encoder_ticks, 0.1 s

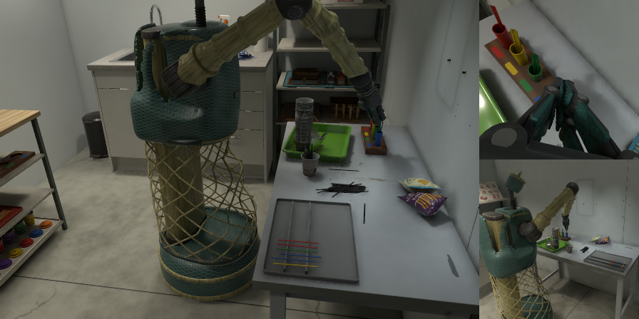R joints 126 4 41 100 -82 -20 45, 781 171 165, 37 37 -85, 71 -70 1, 3. Torso joints 592. Base. Camera 874 -1502 778, -37 82 -45, 92 39 -4
3477,2094,2520,3190,1119,1822,2562,3,592,0,0,2048

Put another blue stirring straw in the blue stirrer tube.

3466,2072,2491,3188,1070,1855,2618,4,592,0,0,2048
